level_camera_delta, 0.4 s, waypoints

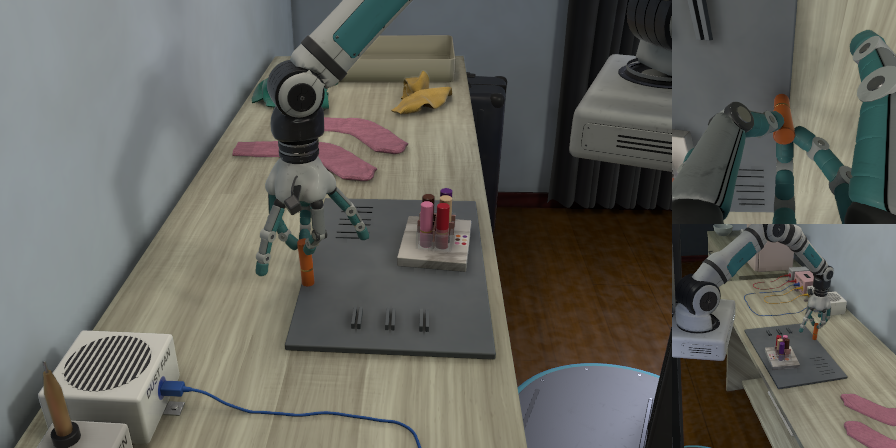R -70 566 968, -1 100 0, -54 0 84, 14, tips 0 -14 145, 89 -29 145, 9 12 145, -8 13 145, -93 -30 144. Camera 1435, -2 48 88, 100 3 0

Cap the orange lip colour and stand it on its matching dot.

R502515500500500499486t500526481i501500500m486479484r514480484l503501501
